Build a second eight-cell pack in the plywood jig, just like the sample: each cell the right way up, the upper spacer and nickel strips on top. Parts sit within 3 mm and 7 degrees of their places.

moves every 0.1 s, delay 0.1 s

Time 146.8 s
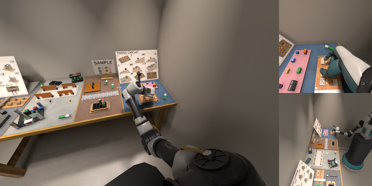C541 R522622394504578562600500494018t515524625i515570626m506544575r490541566l479539560e516618298 E470538

B505510437
B505509445
B503507455
B502505467
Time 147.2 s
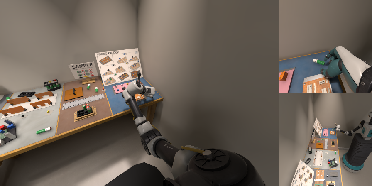C541 R522622394504578562600500494018t515524625i515570626m506544575r490541566l479539560e517618297 E470538

B502503479
hold
hold
hold
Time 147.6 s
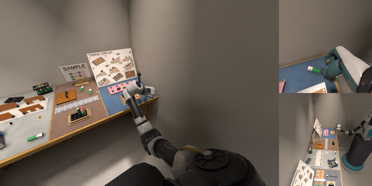C541 R522622394504578562600500494018t515524625i515570626m506544575r490541566l479539560e518618297 E470538

hold
R494505502501499500500
R490512506501498500500
R491510505
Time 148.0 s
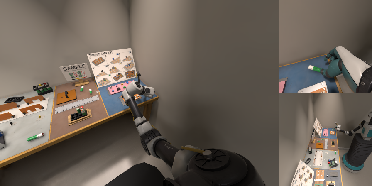C541 R520624396503578563600500495018t515524625i515570626m506544575r490541566l479539560e517618297 E470538

R496502501
hold
hold
hold
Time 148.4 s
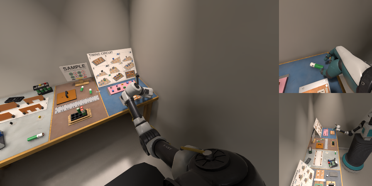C541 R519625396503578563600500495018t515524625i515570626m506544575r490541566l479539560e516618297 E470538

hold
R500498499
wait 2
R500507502500501500500
R499515506
R499518507500501500500
R499515507
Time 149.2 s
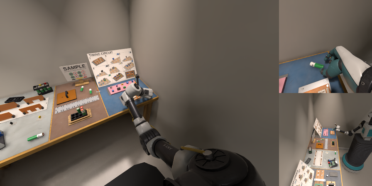C541 R519629397504578563600500495018t515524625i515570626m506544575r490541566l479539560e516618297 E470538

R500512505
R500508503
R500504501
hold
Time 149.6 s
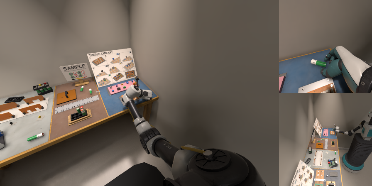C541 R519635400504578563600500494018t515524625i515570626m506544575r490541566l479539560e517617298 E470538

hold
Rt500506500i500493500
hold
Rt499506500i500493500
